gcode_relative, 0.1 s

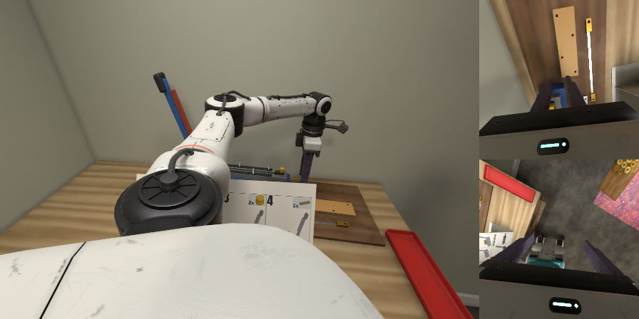R 435 -72 460, 0 0 -100, 0 -100 0, 128. L 418 644 117, 1 0 -100, -36 -93 0, 35. Base. Head 80 32. Camera 86 88 566, 15 83 -53, 98 -18 0

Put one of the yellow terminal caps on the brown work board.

T2 G91 G1 X-14.0 Y14.2 Z11.9 A0.0 B0.0 C0.0 S31.7
